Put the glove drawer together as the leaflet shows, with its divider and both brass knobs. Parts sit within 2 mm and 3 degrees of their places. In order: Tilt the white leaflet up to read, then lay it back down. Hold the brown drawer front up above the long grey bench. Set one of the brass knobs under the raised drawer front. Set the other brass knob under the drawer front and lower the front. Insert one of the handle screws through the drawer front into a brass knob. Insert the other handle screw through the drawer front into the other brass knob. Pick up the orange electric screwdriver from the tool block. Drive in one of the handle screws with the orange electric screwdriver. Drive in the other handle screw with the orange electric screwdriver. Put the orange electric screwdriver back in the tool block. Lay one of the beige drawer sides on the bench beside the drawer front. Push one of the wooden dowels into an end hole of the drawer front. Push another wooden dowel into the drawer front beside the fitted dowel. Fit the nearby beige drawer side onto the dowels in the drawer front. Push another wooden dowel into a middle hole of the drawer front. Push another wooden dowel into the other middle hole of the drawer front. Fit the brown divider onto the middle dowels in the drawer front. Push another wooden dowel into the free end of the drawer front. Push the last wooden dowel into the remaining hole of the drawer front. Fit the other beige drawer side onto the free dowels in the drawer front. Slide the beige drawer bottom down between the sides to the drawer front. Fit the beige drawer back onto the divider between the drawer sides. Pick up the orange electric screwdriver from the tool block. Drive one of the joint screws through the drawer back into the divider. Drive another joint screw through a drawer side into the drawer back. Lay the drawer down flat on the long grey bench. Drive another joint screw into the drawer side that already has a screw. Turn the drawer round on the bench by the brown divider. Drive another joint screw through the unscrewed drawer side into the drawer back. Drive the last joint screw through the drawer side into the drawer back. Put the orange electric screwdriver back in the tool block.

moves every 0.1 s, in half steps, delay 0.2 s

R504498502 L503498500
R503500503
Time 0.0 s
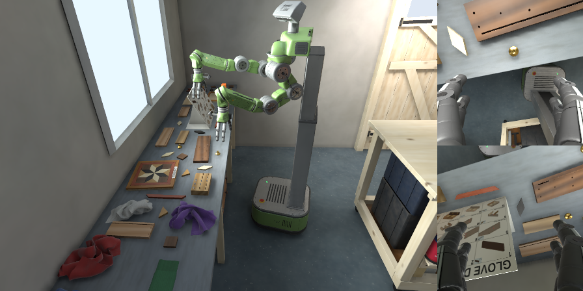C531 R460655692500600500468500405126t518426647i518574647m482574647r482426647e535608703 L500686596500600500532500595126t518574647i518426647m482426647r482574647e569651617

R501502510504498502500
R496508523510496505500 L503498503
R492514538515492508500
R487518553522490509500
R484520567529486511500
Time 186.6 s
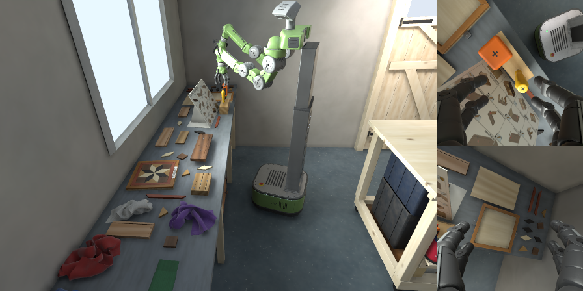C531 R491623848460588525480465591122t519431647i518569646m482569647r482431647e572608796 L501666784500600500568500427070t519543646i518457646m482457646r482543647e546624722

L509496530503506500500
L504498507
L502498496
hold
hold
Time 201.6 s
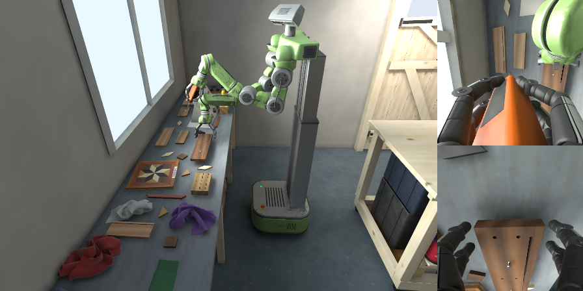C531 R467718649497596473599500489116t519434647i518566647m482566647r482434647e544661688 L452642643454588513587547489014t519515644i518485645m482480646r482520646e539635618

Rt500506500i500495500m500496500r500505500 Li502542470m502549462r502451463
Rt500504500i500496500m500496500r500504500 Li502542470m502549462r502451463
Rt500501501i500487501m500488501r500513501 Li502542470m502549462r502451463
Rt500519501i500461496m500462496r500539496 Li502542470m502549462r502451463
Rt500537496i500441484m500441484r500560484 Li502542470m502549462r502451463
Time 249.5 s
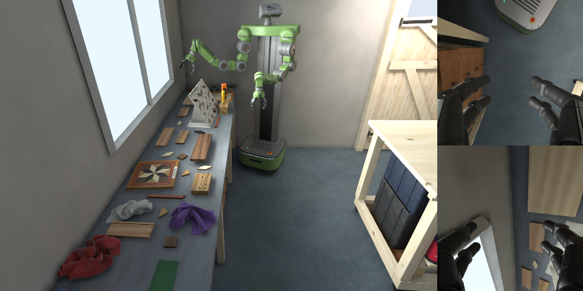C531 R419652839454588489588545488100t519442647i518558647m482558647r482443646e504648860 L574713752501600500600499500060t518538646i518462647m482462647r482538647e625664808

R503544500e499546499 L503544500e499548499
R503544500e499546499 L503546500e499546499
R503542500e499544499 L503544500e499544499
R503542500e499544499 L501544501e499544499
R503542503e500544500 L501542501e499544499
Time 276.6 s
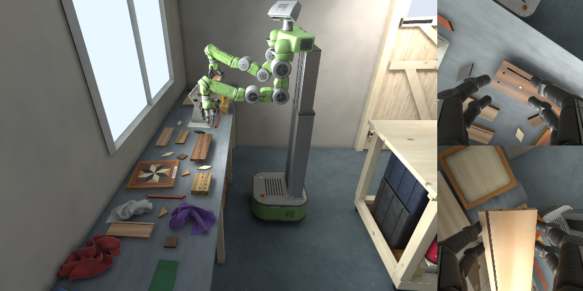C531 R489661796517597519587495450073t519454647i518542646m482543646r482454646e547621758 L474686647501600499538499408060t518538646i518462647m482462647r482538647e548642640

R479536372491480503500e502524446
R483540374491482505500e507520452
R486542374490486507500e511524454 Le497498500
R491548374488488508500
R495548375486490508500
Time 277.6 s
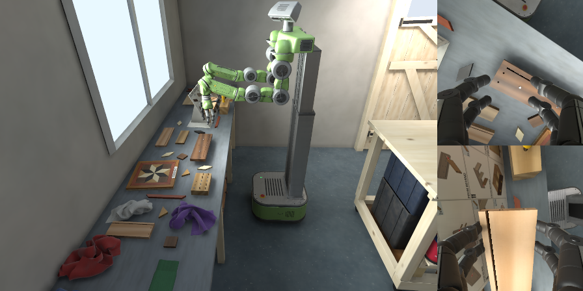C531 R481684730504600508597498476073t519454647i518542646m482543646r482454646e553636732 L474686647501600499538499408060t518538646i518462647m482462647r482538647e548641640

R532558382489492505500
R539558387491492503500
R544558390493492501500
R549556397493492501500
R550554410496492501500
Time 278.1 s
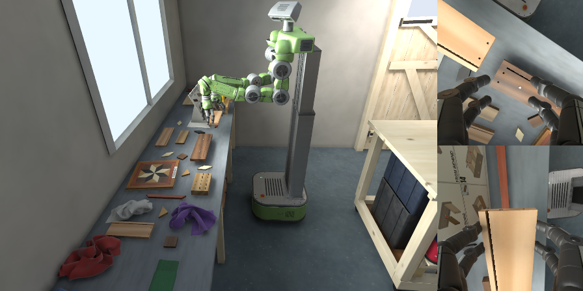C531 R488700699501600500599499483073t519454647i518542646m482543646r482454646e560646723 L474686647501600499538499408060t518538646i518462647m482462647r482538647e548641640

R542542428
R531532449499496501500
R516516474
hold
R501496501497500500500
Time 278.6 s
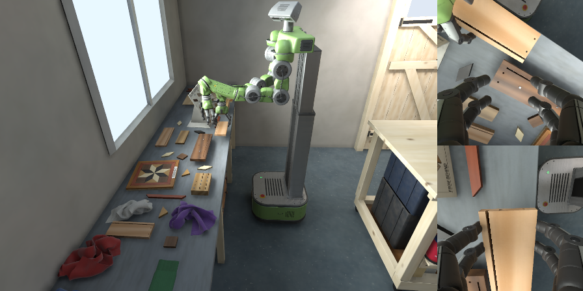C531 R498711679500600499599500488073t519454647i518542646m482543646r482454646e566651717 L474686647501600500538499408060t518538646i518462647m482462647r482538647e548641640

hold
R503502503e497490500
R503524503
R501544504
R503550503499500499500
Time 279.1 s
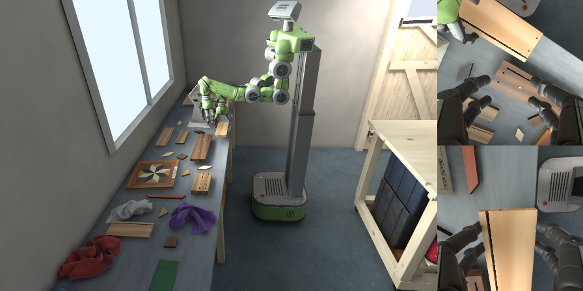C531 R498712679500600498599500488073t519454647i518542646m482543646r482454646e566651717 L474686647501600500538499408060t518538646i518462647m482462647r482538647e548641640

R500538503
R501528501
R501520501
hold
hold
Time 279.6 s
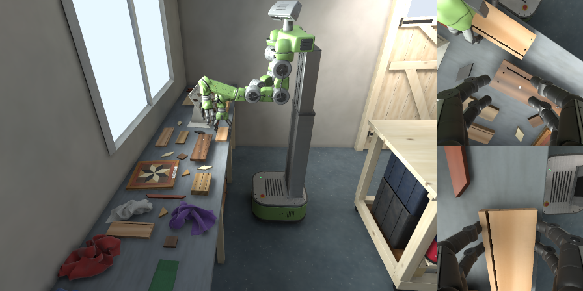C531 R498723679501600498599499488073t519454647i518542646m482543646r482454646e566654717 L474686647501600500538499408060t518538646i518462647m482462647r482538647e548641640

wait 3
R501500501
R503500503
R503500503
hold
hold
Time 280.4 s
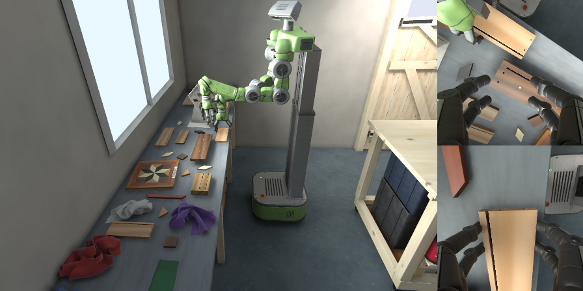C531 R498724679501600498599499488073t519454647i518543646m482543646r482454646e566655717 L474686647501600500538499408060t518538646i518462647m482462647r482538647e548641640

Rt500521497i501467493m501466492r501535493 L499504473499498501500t500494500i500506500m500506500r500494500
Rt500499500i500500501m500500501r500500501 L496508443497496506500t500489500i500511500m500511500r500489500
Ri500501500m500501500r500499500 L494514415497494508500t500488500i500512500m500512500r500488500
Rt500499500i500501500m500501500r500499500 L493516397495492510500t500488500i500512500m500512500r500487500
Rt500499500i500501500m500501500r500499500 L494518385494490508500t500488500i500513500m500513500r500487500
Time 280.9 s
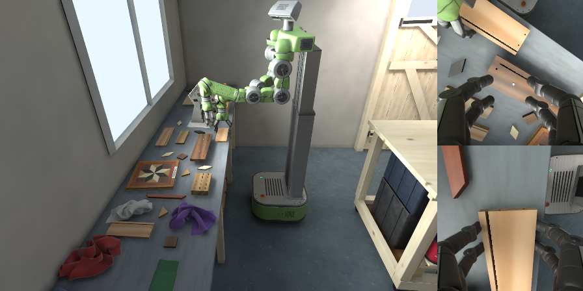C531 R498724679501600497599499488076t519452646i518544647m482544647r482452647e566655717 L473687639498600498540499408045t518530647i518469647m482469647r482531647e549642638

R501496501t500498500i500502500m500502500r500498500 L494520380493490510500t500496499i500507498m500507498r500492498
R501476501t500492500i500511500m500510500r500492500 L492520378491492511500t500483494i500525490m500525490r500475490
R501450501t500488500i500516500m500514500r500487500 L492520378493492513500t500497500i500503500m500503500r500497500
R503422500t500492500i500512500r500491500 L494518380493490513500t500490497i500514495m500514495r500485495
R507406502 L494518380493490513500t500506503i500492504m500492504r500509504
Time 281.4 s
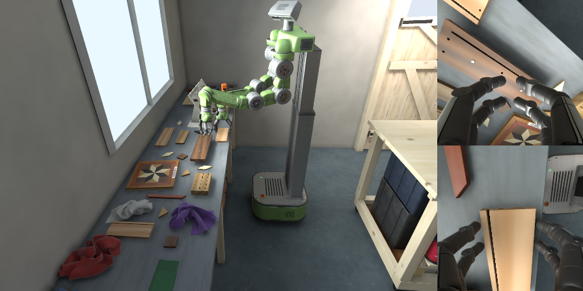C531 R498721679501600497599499488089t519446647i518551647m482551647r482446647e566655717 L470693608491599493547499412005t518512644i518491642m482491642r482508643e550648629

R508400500 L494518380493490513500i500493503
R507412502501500501500 L494518380493492513500
R501458501 L494520380493492513500t500502501
R494506503500500497500 L494524380491490514500
R494520503 L494528380491490514500
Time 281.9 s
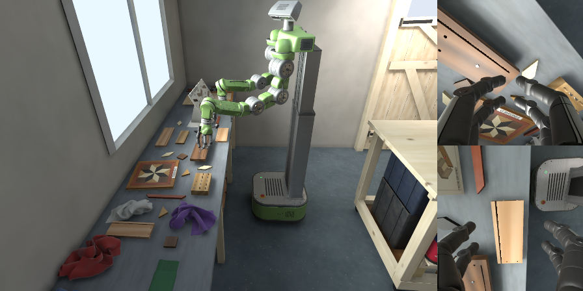C531 R499699679499600497599501488104t519440647i518560647m482560647r482440647e567646718 L468698576482598488554499416015t518516646i518485646m482485646r482515646e548652618

L492530384491490511500
L495526392491492511500
L499524408491492511500
L501518428493494510500
L500512448
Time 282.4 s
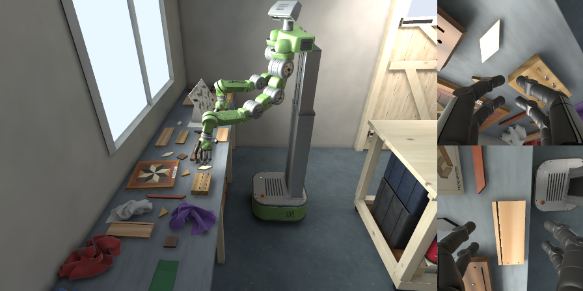C531 R498702679501600497599499488104t519440647i518560647m482560647r482440647e566646717 L466706546474595480561500421016t518516647i518484646m482485646r482516646e545652605

L499504473497498503500
hold
L503498503
hold
L503498503
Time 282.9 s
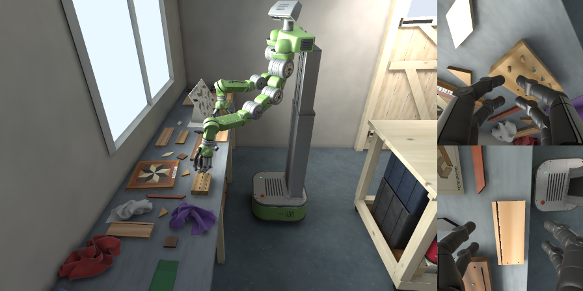C531 R498702679501600497599499488104t519440647i518560647m482560647r482440647e566646717 L466709536472593477563500422016t518516647i518484646m482485646r482516646e544651600

hold
L501498504
R501500501 L500496506
hold
hold
L503498503
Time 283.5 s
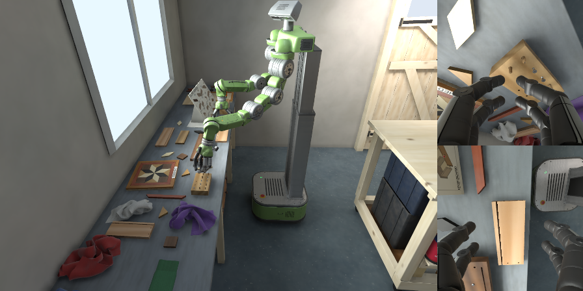C531 R498702679501600497599499488104t519440647i518560647m482560647r482440647e566646717 L465709537471593477563500422016t518516647i518484646m482485646r482516646e544651600

hold
L504504502
L503514500499500501500
L503524500
L501524501
L501518501
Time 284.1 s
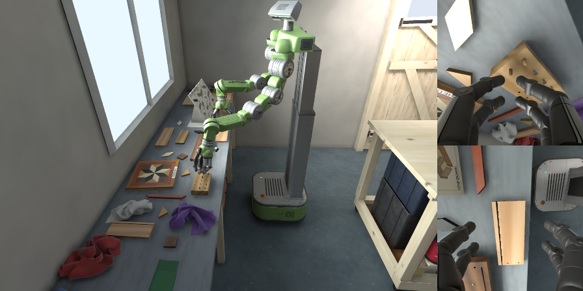C531 R498702679501600497599499488104t519440647i518560647m482560647r482440647e566646717 L466711537471593477563500422016t518516647i518484646m482485646r482516646e544652600

hold
hold
hold
Lt500496500i500503500m500502500r500497500
Lt500495500i500504500m500504500r500495500
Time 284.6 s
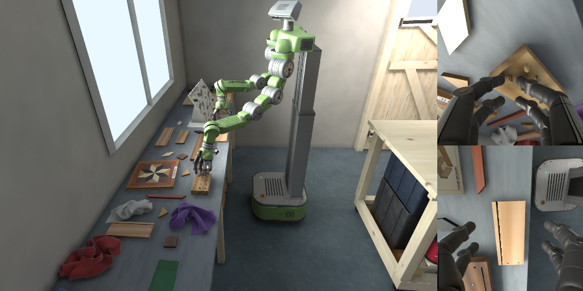C531 R498702679501600497599499488104t519440647i518560647m482560647r482440647e566646717 L465714537471593476563500422016t518516647i518484646m482485646r482516646e544653600

Lt500495500i500505500
Lt500495500i500505500m500504500r500495500
Lt500495500i500505500m500504500r500495500
Lt500495500i500505500m500504500r500495500
Lt500500499i500500499m500504500r500495500
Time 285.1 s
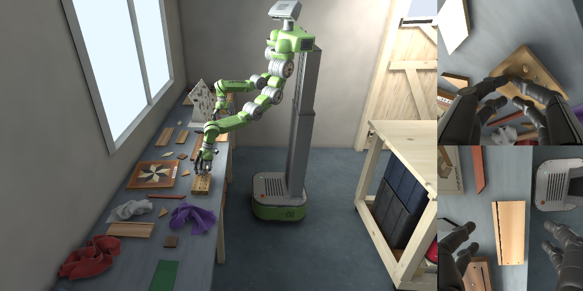C531 R498702679501600497599499488104t519440647i518560647m482560647r482440647e566646717 L466714537471593476563500422004t518510647i518489647m482489646r482510647e544653600

Lt500500499i500500499m500504500r500496500
Lt500497499i500503499m500501500r500499500
Lt500494498i500508498m500505497r500495497
Lt500493498i500509497m500506497r500493496
L504490502i500509497
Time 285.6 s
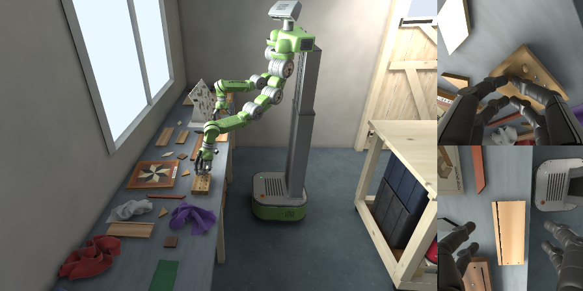C531 R498702679501600497599499488104t519440647i518560647m482560647r482440647e566646717 L465714537471593477563500422003t518509647i518489647m482492647r482506647e544653600

L503482500
L501470501
L501464501
L501460501
L503460503
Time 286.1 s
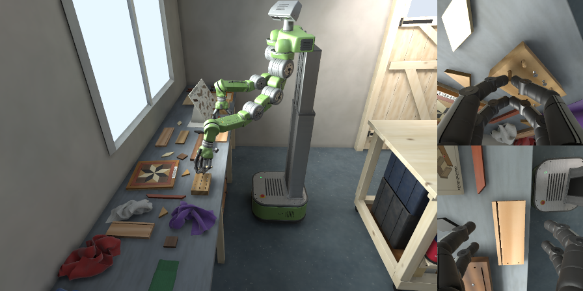C531 R498702679501600497599499488104t519440647i518560647m482560647r482440647e566646717 L466711537471593477563500422001t518508647i518490647m482493646r482505646e544652600

L501462507
L501466516500502500500
L499470540501508499500
L498474568501514499500
L497472596500520497500
